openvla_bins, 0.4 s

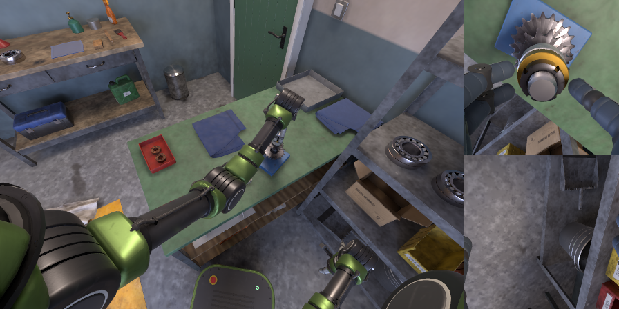R 433 445 814, 32 31 90, 69 -72 0, 126, tips 0 -75 146, 12 74 147, -12 74 147. L 206 -87 831, 0 59 81, 33 -76 56, 48, tips 0 33 145, 12 -32 146, -12 -32 146. Base. Camera 1642, 0 -59 -81

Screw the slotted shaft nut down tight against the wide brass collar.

128 128 128 128 128 128 255 128 128 128 128 128 128 128 128 128 127 128 128 129 100 89 99 128 128 128 128 128 128 128 128 128 128 128 128
